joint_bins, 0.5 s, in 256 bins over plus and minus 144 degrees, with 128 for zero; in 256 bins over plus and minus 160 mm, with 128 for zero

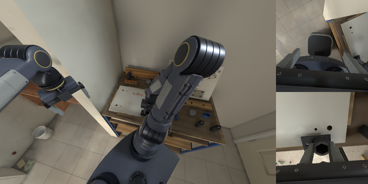R joints 67 1 23 144 -25 31 -143, 178 -327 82, -6 12 -99, -87 -49 0, 38. L joints -44 25 0 80 -14 89 47, 377 -15 366, 0 0 -100, 0 -100 0, 110. Torso joints 580. Base. Head -46 52. Camera 23 -56 726, 42 -44 -79, -73 -69 0

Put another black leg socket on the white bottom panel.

131 130 124 124 129 128 120 75 128 128 128 128 128 128 128 255 128 128 128 128 128 128
